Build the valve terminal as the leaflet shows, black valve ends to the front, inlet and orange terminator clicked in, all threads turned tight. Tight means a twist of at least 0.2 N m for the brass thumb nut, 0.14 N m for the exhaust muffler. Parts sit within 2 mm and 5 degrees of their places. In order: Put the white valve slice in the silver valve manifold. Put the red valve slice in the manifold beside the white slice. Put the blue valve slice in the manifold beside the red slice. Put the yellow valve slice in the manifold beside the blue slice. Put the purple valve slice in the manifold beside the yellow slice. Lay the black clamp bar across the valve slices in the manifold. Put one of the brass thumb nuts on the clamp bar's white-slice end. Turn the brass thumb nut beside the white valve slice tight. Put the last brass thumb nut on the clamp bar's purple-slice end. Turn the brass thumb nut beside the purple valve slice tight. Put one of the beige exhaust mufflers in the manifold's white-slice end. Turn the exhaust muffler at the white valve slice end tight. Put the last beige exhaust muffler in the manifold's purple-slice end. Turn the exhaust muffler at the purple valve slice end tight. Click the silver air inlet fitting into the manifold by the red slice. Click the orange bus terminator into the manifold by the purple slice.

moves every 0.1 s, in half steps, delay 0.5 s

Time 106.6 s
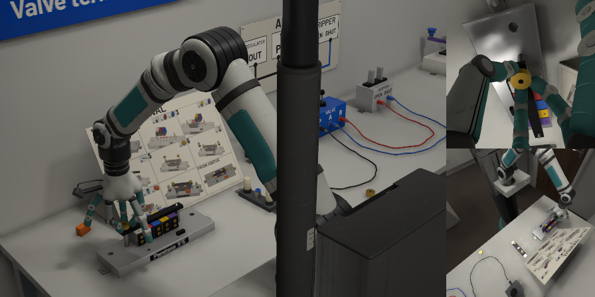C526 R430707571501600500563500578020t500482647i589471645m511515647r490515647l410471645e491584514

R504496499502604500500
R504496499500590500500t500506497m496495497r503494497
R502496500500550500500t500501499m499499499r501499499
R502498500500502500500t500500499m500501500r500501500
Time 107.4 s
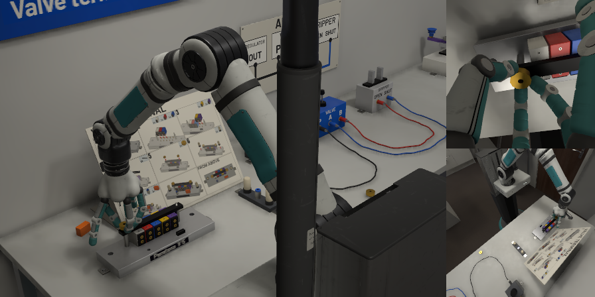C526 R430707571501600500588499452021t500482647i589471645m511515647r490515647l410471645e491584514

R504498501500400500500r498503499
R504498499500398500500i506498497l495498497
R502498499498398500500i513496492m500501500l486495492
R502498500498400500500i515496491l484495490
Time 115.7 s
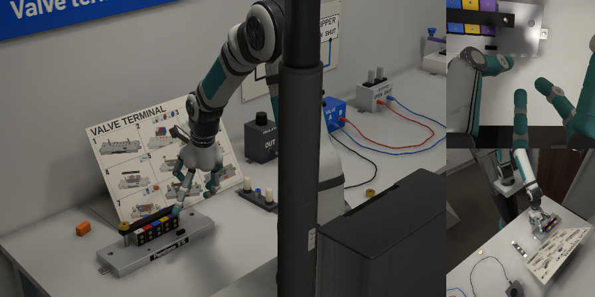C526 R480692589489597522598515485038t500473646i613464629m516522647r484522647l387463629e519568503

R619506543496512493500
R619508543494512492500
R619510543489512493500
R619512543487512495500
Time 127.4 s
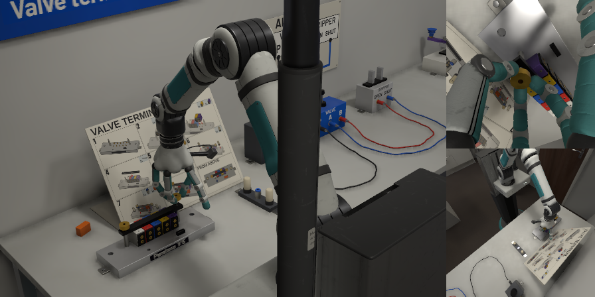C526 R461703597500600501420500440020t500483646i590470645m511514647r489515647l411471645e504583524

R502510499
R502508500
R502508500
hold
R502502499
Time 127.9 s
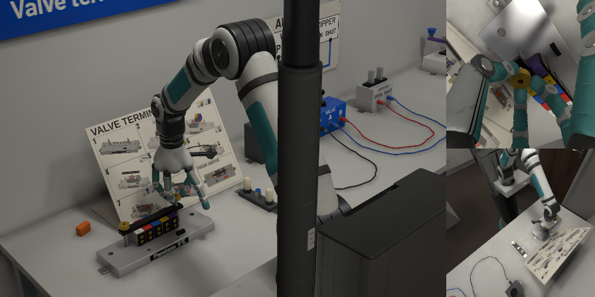C526 R461703597500600500420500440020t500483646i590470645m511514647r489515647l411471645e504583524

R502498499
hold
hold
hold
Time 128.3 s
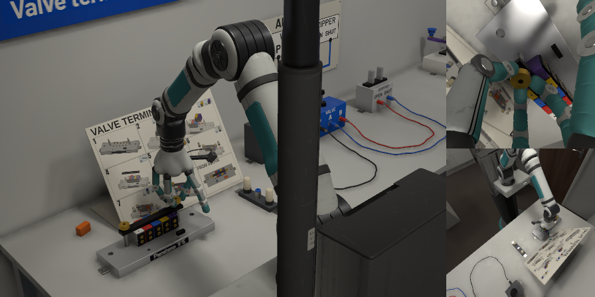C526 R461706597499600500420500440020t500483646i590470645m511514647r489515647l411471645e504584525

hold
Rt500508496r507493495
R502498499500518500500
R502498499500558500500
R502498499500588500500
R502498499500598502500
R502498499500600502500
R502498499498600500500
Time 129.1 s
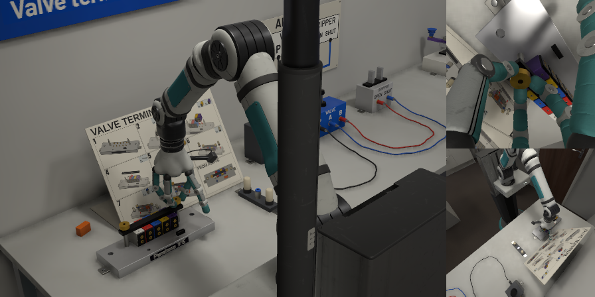C526 R461706597499600500420500440020t500483646i590470645m511514647r489515647l411471645e504584525

R502498499498600500500
R502498499500600500500
R502498499500600500500
R502498499500600502500
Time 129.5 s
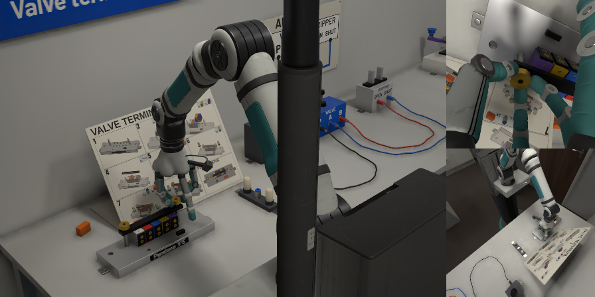C526 R461706597499600500400499493020t500483646i590470645m511514647r490515647l411471645e504584525

R502498499500600502500
R502498499498600500500
R502498499498600500500
R502498499500600500500m493494495r505492495
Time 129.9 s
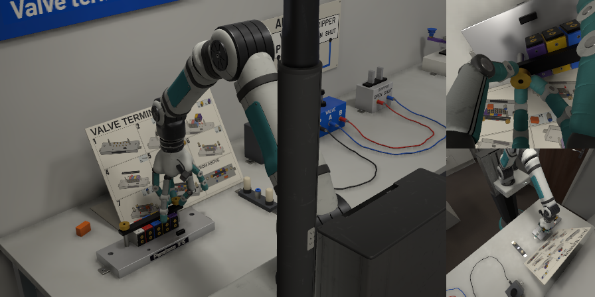C526 R461706597500600500423499564020t500483646i590470645m511514647r490515647l411471645e504584525

R502498499500600502500
R502498499500598502500
R502498499500580500500t500504498m496497498r503496498
R500498500500540500500t500501500m499500500r501500500
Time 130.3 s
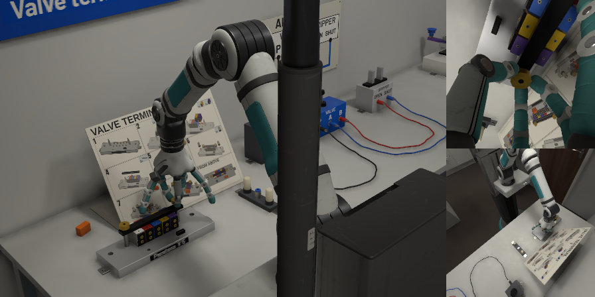C526 R461706597499600500488500599020t500483646i590470645m512514647r490515647l411471645e504584525

R500498500500492500500t500499500m500501500r500501500
R502500500500444500500m501501500r500501500
R502500500500414500500t500499500
R502498499502404500500m501501500r500501500
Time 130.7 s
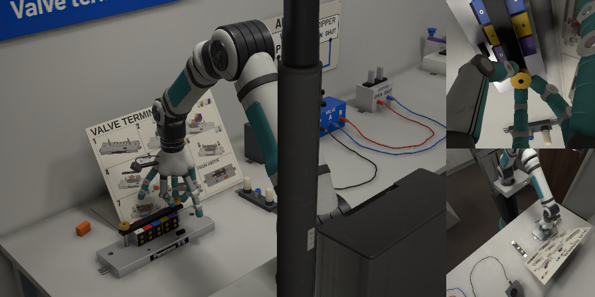C526 R461706597499600500559501580020t500483646i590470645m512514646r490515646l411471645e504584525

R502498499502402500500t500497499i501500499m502503500r498503499l498499499
R502498499500402500500t500497499
R502498500500404500500i507498496l493498497
R502498500502404500500i514495492l488496493
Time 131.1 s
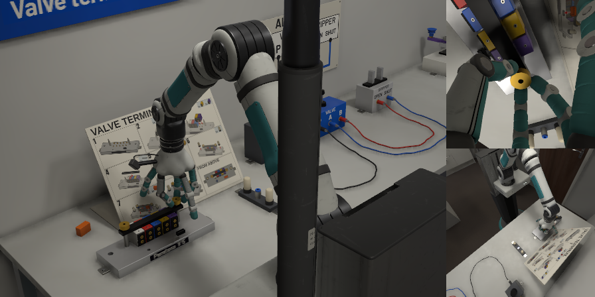C526 R461706597499600500558500581023t500481646i590470645m512516647r489516647l411471645e504584525

R502498499502404500500t500499501i516495490l487496492
R500498498500404500500i512496491l487496491
R500498498500402500500i506498495l490497493
R502500499502402500500i504499497l493497494
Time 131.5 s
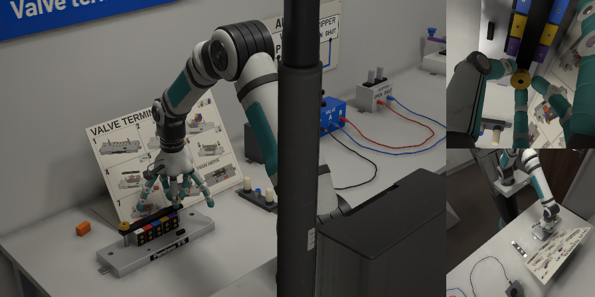C526 R461706597499600500488500599028t500478646i591470645m514518647r488518646l410471644e504584525

R502498499502404500500l494498495
R502498499502404499500i504499497
R502498500502404499500i504499496
R502498499500404500500
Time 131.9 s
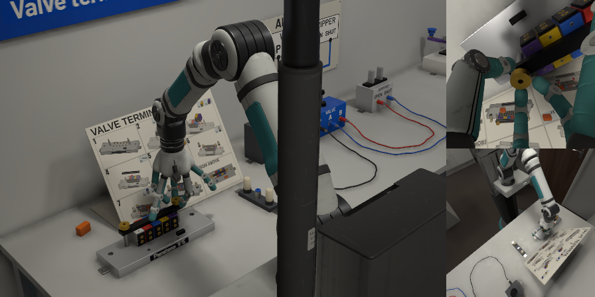C526 R461706597499600500425499566031t500477647i606465635m514519647r487519646l397467637e504584525

R502498499500422500500t500503500i503499497m498498500r501498501
R502498499500460500500t500505500m496496500r502496501
Rt500505500r502496500
Rt500505500m496496500r503495500
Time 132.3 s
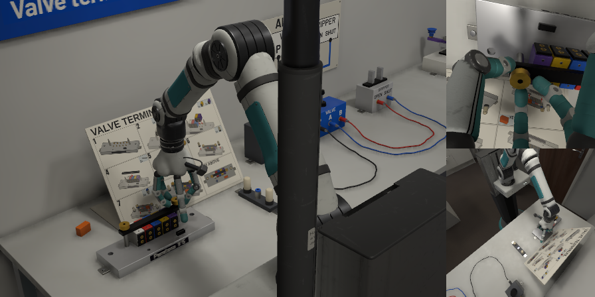C526 R461706597499600500400499498031t500476647i609465632m514519647r487520646l389464630e504584525

Rt500500499m498497500r503495500
Rt500500499m500499499r502497499
Rt500506497i502499498m497496497r502497497l501500501
R502500500500518500500t500510496i499500501m495494496r504495496l505501504
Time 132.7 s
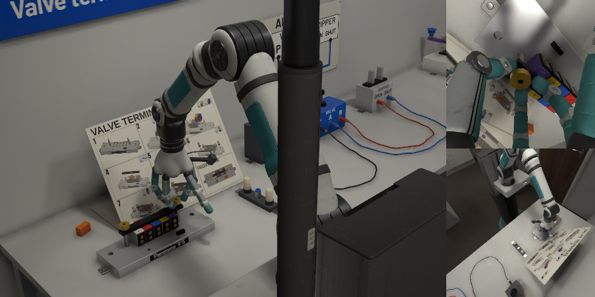C526 R461706597499600500415499447027t500479647i610465632m513517647r487518647l388464629e504584525

R502498500500558500500t500511495i495501504m495493496r504495496l506502505
R502498499500586500500i493502506r504494497l506502505
R502498499500596500500t500510495i493502506m494492495r504493496l506502505
R502498499500596500500i494502505l506502505
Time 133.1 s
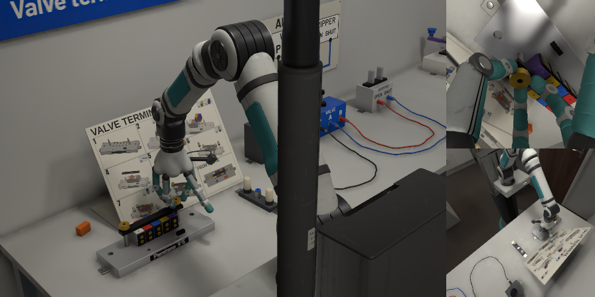C526 R461706597499600500415499447022t500479647i611464631m511515647r489515647l388464629e504584525

R502498499500596502500t500510495r504492496l506502504
R502498499500598502500i497501502l506502504
R502498500498598500500l507502504
R502498500498596500500l507502504
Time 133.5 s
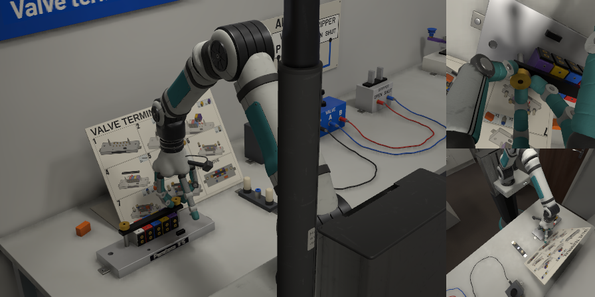C526 R461706597499600500400499491021t500482647i606465635m511515647r490515647l393466634e504584525

R502498499500596500500l507502504
R502498499500598500500l507502504
R502498499500598502500
R502498499500596502500
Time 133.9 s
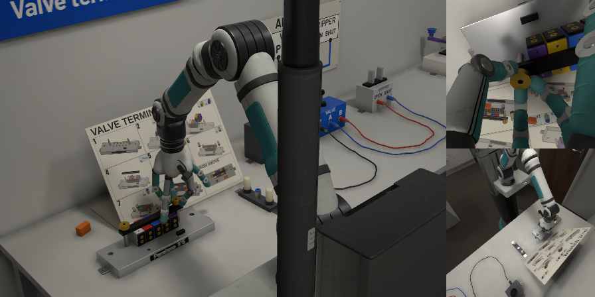C526 R461706597499600500420499560020t500482646i600467640m511515647r490515647l401468639e504584525

R502496499500596500500
R500498498498596500500
R500498498500596502500
R502498499500578500500t500506498i502500499m497495498r503496498
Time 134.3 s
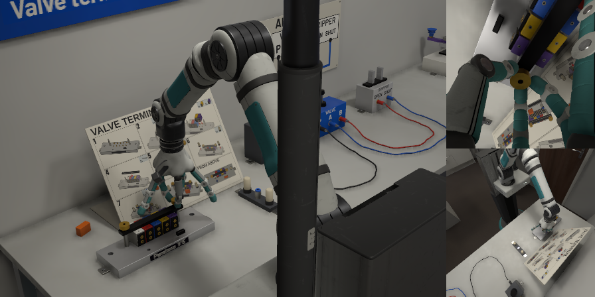C526 R461706597500600500482500598020t500482647i597468642m511515647r490515647l409470644e504584525

R502498500500540500500t500501500i501500500m500499500r501500500
R500498500500492500500t500499500m500501500r500501500
R500498500500444500500m500501500r499500500
R500500498500414500500t500499499m501501499r499500499
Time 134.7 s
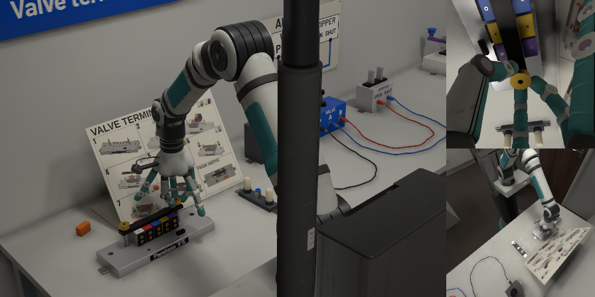C526 R461706597499600500560500580020t500482646i597468642m511515647r489515647l411471645e504584525

R502500499502404500500i499500501r500501499
R502498499502402500500t500496500i500499500m503503500r499504499l498499499
R502498500500402500500t500497500
R502498500500404500500i503499498l496499498
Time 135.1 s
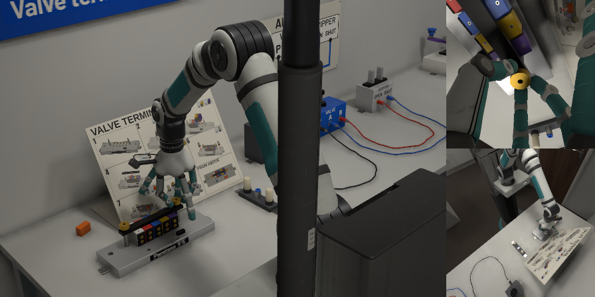C526 R461706597499600500565500576023t500480647i597468642m511516647r489516647l411471645e504584525

R502498499500404500500t500499500i508498495r499501500l488496492
R502498499500404500500i506499496l485495490
R502498499502404500500i510497492
R502498499502402500500i506498495l490497493
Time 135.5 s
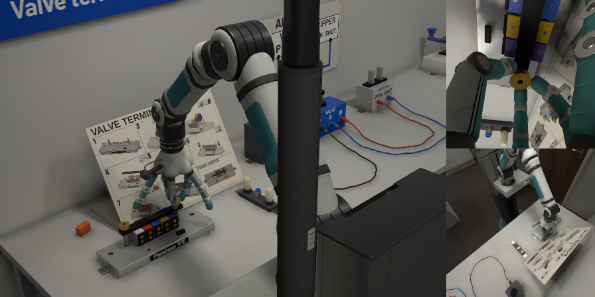C526 R460706597499600500488500599029t500477647i598468642m513518647r487518646l410470645e504584525

R502498499500402500500l492498494
R502498500500404500500i504499497l494498495
R502498500502404500500l496499497
R502498499502404500500
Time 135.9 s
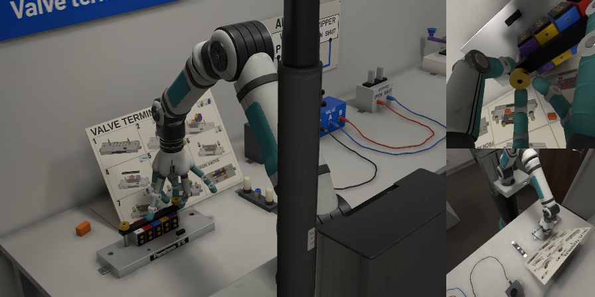C526 R460706597499600500431499573031t500477647i603467638m514519647r487519646l398466637e504584525

R500498498502404499500i504499496
R500498498500422498500t500503500m497497500r501498501
R502498499500460500500t500505500i503499497m496495500r502497501
Rt500505500r502496500
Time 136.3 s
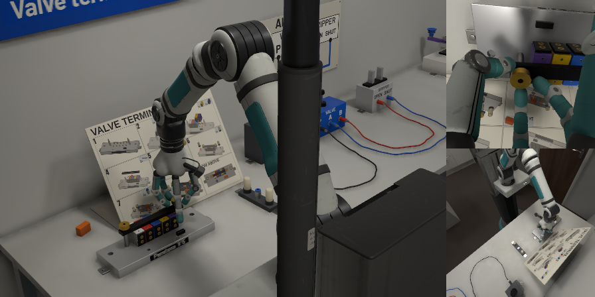C526 R461706597499600500400499507031t500476647i608465634m514519647r486519646l389464631e504584525

Rt500505500m496495500r503495500
Rt500500499m499499499r503495499
Rt500502499m499498498r501499499
Rt500506497i499500501m497495497r502497498l499500499
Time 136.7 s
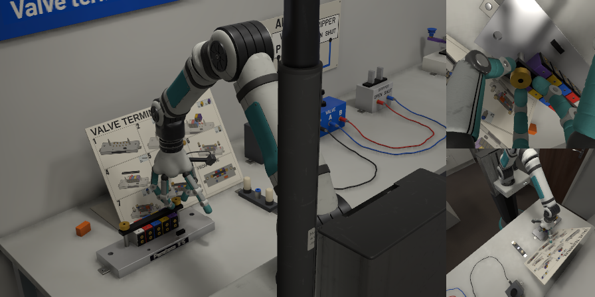C526 R460706597500600500415500448029t500478647i612464630m513518647r487519647l389464631e503584525

R502500500500518500500t500510496i494502505m495493496r504495496l502501502
R502498499500558500500t500509496l506502505
R500498498500586500500i494502505l508502506
R500498498500596502500t500508496i494502505m494493496r503493497l507502506
R502498499500596502500t500509495i494502505r503493496l506502505
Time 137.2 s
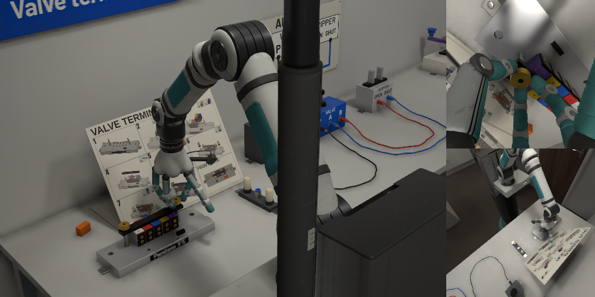C526 R461706597499600500415499447023t500480647i613464629m511515647r489515647l389464631e504584525

R502498499498596500500t500510495i494502504m493493496r504492496l506502504
R500498500498598500500i494502504l504501503
R500498500500598500500i493502504m493492495l501500501
R502498499500596502500i493502504
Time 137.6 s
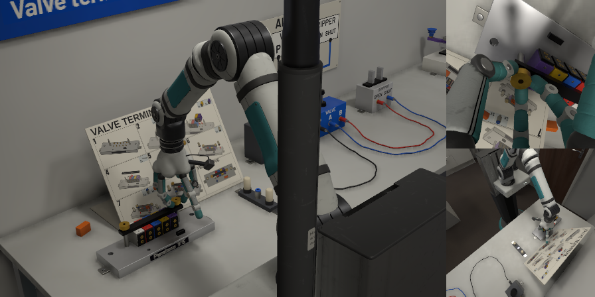C526 R461706597500600500400500491021t500482647i607465634m511514647r490515646l396466636e504584525

R502498499500596502500i493502504
R500498498500596500500i493502504
R500498498500596500500
R500498498500598500500
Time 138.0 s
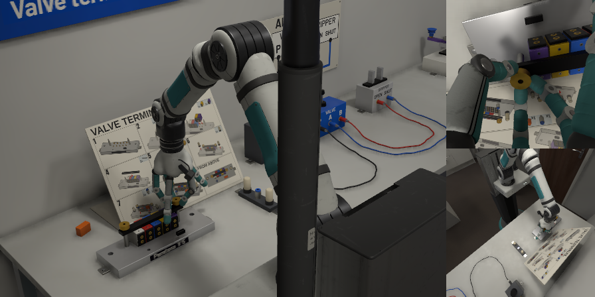C526 R461706597500600500415500553020t500482647i600468639m511514647r489515646l403468642e503585525

R502498499500598502500
R500498500500596502500
R500498500498596500500
R500498498498578500500t500506498m497496498r503496498l499500499
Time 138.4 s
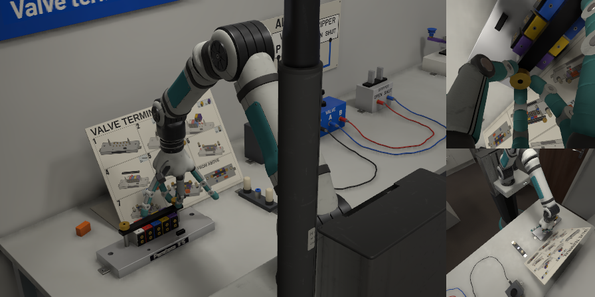C526 R461706597499600500472500596020t500482647i593470644m510514647r489515646l402468641e504584525

R500498498500540500500t500501500m500499500r500499500l499500500
R500498498502492500500t500499500m501500500r500500499
R500500498502444500500m500501500r500500499
R502500499500414500500t500499499m501501499r500500499
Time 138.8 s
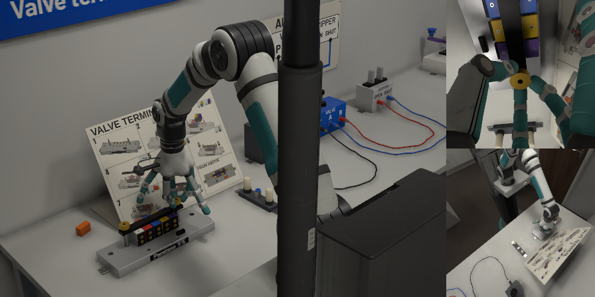C526 R461706597499600500544500590020t500482647i590471645m510514647r489515647l402468641e504584525

R502498499500404500500t500499500r500501500l501500501
R502498499500402500500t500495500m503502499r498503500
R502498499500402500500t500496500l501500501
R502498500500404500500
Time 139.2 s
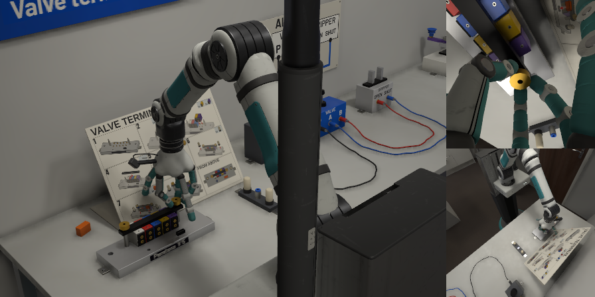C526 R461706597500600500569500572022t500481647i589471645m511515648r488516647l402468642e503584525

R502498500502404500500i511496493m501502500r500501500l493498495
R502498499502402500500i516495490l491497493
R502498499500402500500i516495489l492498494
R502498499500404500500i512496492l491497492
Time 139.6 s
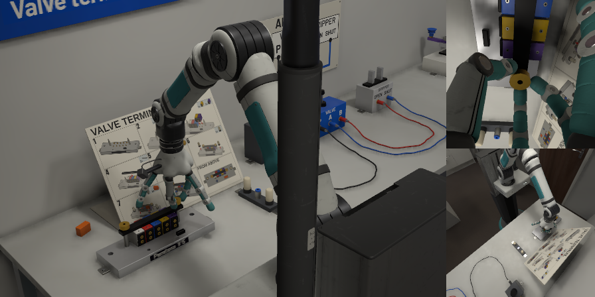C526 R461706597499600500507500600026t500479647i589471645m512516647r487517647l402468641e503584525

R502498499500404500500i509497493l491497493
R502498499502404500500i506498495
R502498500502404500500i503499497l494498494
R502498500500404500500i503499497
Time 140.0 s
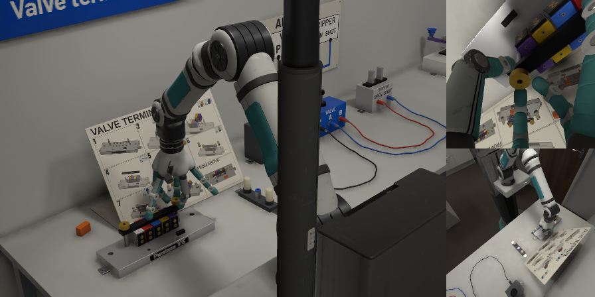C526 R461706597499600501438499578031t500476647i597468641m514519647r486519646l398467639e504584525

R502498499500404498500
R502500499502422500500t500503500i503499497m498497500r502498500
R500498498502460500500t500505500m497496500r503496500
Rt500505500
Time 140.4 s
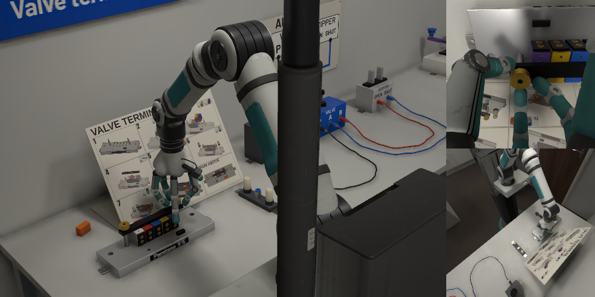C526 R461706597499600500400499507031t500476647i610464632m514519647r486519646l390464632e504584525

Rt500505500m497496500r503496500
Rm497496500r503496500
Rt500500499m500499500r503496500
Rt500504498m498497498r501498499
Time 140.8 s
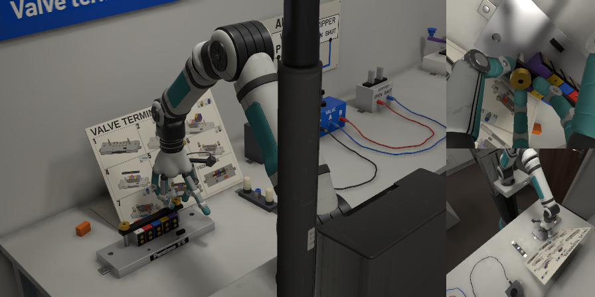C526 R461706597499600500413499451031t500476647i611464631m513519647r487519646l388463629e504584525

R502500499500518500500t500508496i500500499m496495496r503496497l502501502
R502500499500556500500t500509496i497501503m495494496r503495496l505502504
R502500499498586501500i494502505l506502505
R502498499498596501500t500509496i494502505l506502505
R502498499500598500500t500510495i494502504m495493496r504494496l506502505
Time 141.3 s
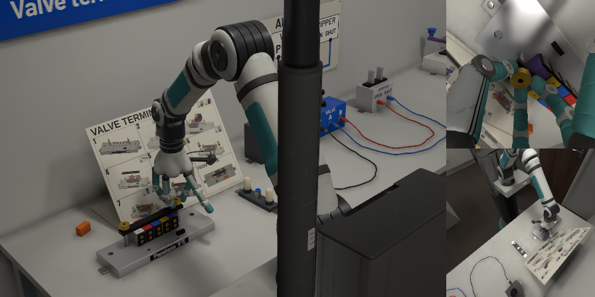C526 R460706597499600500415500447021t500481648i611464631m511515648r490515648l388463629e504584525

R502498499500598500500t500510495i495502504r505493496l506502504
R500498498500596500500l506502504
R500498498498596500500i495502503l506502504
R500498498500596502500i498501501l506502504
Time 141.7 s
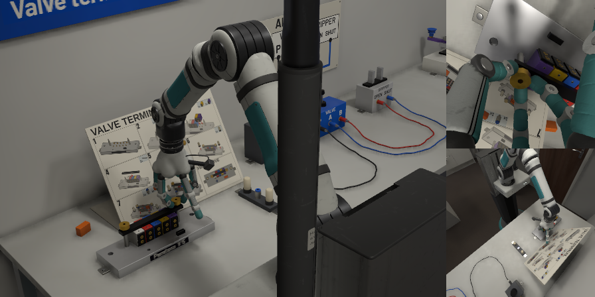C526 R461706597499600500402499481020t500482647i607465635m511515647r490514646l391465632e504584525

R500498498500598502500
R500498498500598500500i497501501m495493496l506502503
R500498500498596500500i496501503r506493495l505502503
R500498498500596502500i495501503l505502503
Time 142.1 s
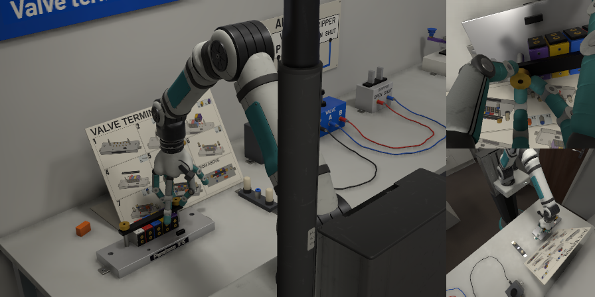C526 R461706597499600500415499553020t500482647i601467639m511515647r490514646l398467637e504584525

R500498498500596502500
R500498498500596500500i501500499l504501502
R500498500500598500500i501500499
R500498500500580500500t500505498i501500500m497496498r503496498l501500500
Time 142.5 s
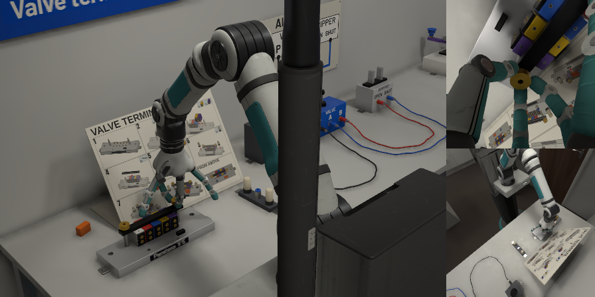C526 R461706597499600500473500596020t500482647i598468641m510515647r490514647l404469641e503584525

R502498499500540502500t500501500i499500501m500499500r500499500l498500499
R500498498500490502500t500499500m500501500r500501500
R500498498500442500500m500501500r499501500
R502500500502414500500t500499499m501500499
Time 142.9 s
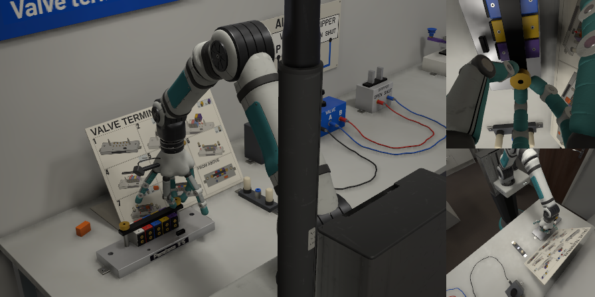C526 R461706597499600500544500590020t500483646i593469644m510515647r490515646l409471644e503584525

R502498500502404500500i499500500m501500499r500501499
R502498499500402500500t500496500m503503500r499503499
R502498499500404500500t500496500
R502498499502404500500i502500499l499499499
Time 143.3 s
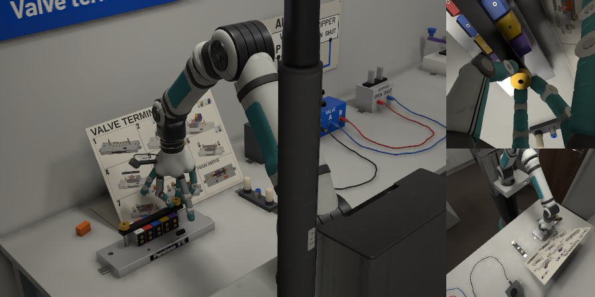C526 R461706597499600500569501572022t500482647i594469643m511516647r489516647l409471644e504584525

R502498500502404500500t500499500i510497493m501501500l490496494
R502498499500402498500i512496492l488495492
R502498499500402498500i512496491l484494489
R502498499502404500500i511496491l488496492
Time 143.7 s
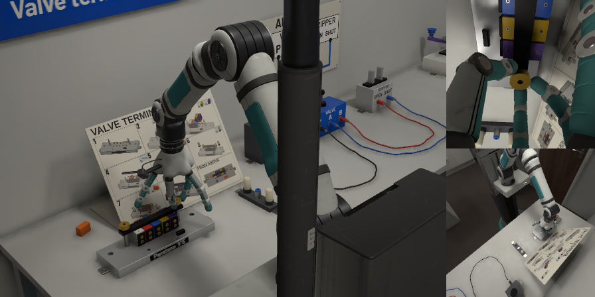C526 R460706597499600500507500600025t500480646i593469644m512517647r488517646l409471644e504584525

R502498500502404500500i508497493l493498495
R502498500500404500500i506498495l495499496
R500498498500404500500
R502500499500404500500
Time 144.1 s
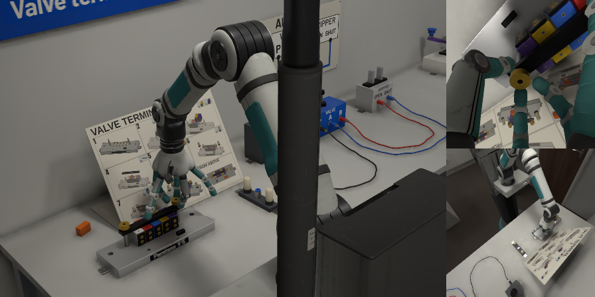C526 R461706597499600500438500578031t500476647i600467639m514519647r486519646l402468640e504584525

R502498499502402500500
R502498499502422500500t500503500m498497500r501498500
R502498499500462500500t500505500m497495500r502496500
R502498499500490500500t500505500
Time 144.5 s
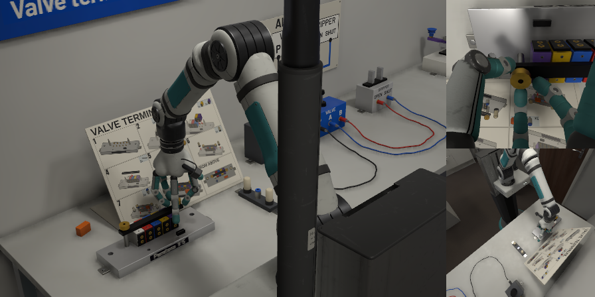C526 R461706597499600500401499516031t500477647i611463631m514519647r486519646l390464632e504584525

Rt500505500m497495500r503496500
Rt500500499m499499499r503497500
Rt500499499r503496500
Rt500505498m497496498r501498499
